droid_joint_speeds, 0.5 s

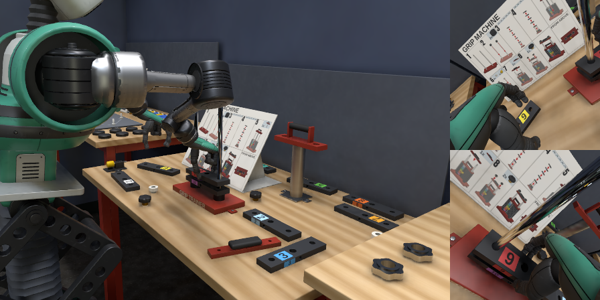R joints 95 6 -113 88 46 -72 96, 518 71 87, 5 -10 -99, 100 2 5, 43, tips 14 21 124, 23 78 125, 7 79 126, -10 43 56, -22 42 50. L joints 108 86 -118 124 51 -49 54, 463 322 140, 0 0 -100, -100 -1 0, 64, tips 15 -7 124, 24 -86 125, 6 -87 125, -10 -40 66, -21 -39 59. Torso joints 250. Base. Camera -137 -938 483, 57 78 -25, 81 -58 2

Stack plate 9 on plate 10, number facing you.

[-0.02, -0.03, -0.04, -0.05, -0.02, 0.04, 0.02, 0.53, -0.008, -0.067, 0.022, 0.001, 0.040, 0.007, 0.003, 0.040, 0.012, 0.000, 0.000, 0.000, 0.000, 0.000, 0.000, 0.01, 0.00, 0.00, 0.00, 0.01, 0.00, -0.01, 0.33, 0.000, 0.000, 0.000, 0.000, 0.000, 0.000, 0.000, 0.000, 0.000, 0.000, 0.000, 0.000, 0.000, 0.000, 0.000, -0.003, 0.000, 0.000, 0.000]
